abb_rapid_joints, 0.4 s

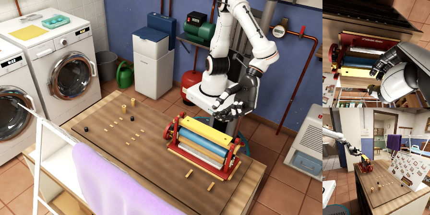R joints -61 -6 112 -60 65 -102, 479 336 236, 97 -14 -22, -17 28 -94, 22, tips 22 45 177, 34 88 178, 9 88 178, -14 57 94, -30 56 85. Torso joints 385. Base. Camera 1182 786 909, -51 -57 -64, -76 65 2
MoveAbsJ [-60.6,-6.4,112.0,-59.8,65.4,-101.8], vmax, fine, tool0;
g_MoveTo 21.8;
Set_thumb [21.6,45.0,176.5];
Set_index [33.9,88.0,178.0];
Set_middle [8.6,88.2,177.7];
Set_ring [-14.1,57.0,93.8];
Set_little [-30.4,55.6,84.8];
Set_torso [385.2];
Set_base [0.0,0.0,0.0];

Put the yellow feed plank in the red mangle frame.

MoveAbsJ [-63.2,-8.0,126.4,-73.2,55.7,-98.9], vmax, fine, tool0;
g_MoveTo 22.4;
Set_thumb [21.8,44.3,177.0];
Set_index [34.1,88.0,178.1];
Set_middle [8.6,88.4,177.8];
Set_ring [-14.2,57.0,94.0];
Set_little [-29.6,55.8,85.1];
